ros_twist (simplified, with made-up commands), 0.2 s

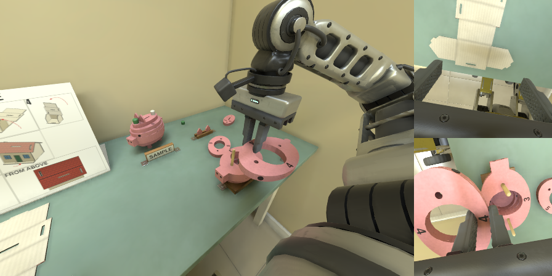R 259 -280 176, 0 0 -100, 100 4 0, 18. L 321 211 242, 0 0 -100, 0 -100 0, 110. Base. Head -35 35. Camera 112 -50 368, 67 -47 -57, -57 -82 0

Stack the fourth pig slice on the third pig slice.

right_twist: {linear: {x: 0.022, y: -0.007, z: -0.005}, angular: {x: 0.00, y: 0.00, z: 0.00}}
right_gripper: {position: 0.010}
left_twist: {linear: {x: 0.000, y: 0.000, z: 0.000}, angular: {x: 0.00, y: 0.00, z: 0.00}}
left_gripper: {position: 0.110}
cmd_vel: {linear: {x: 0.000, y: 0.000}, angular: {z: 0.00}}
head: {pan: 0.00, tilt: 0.00}
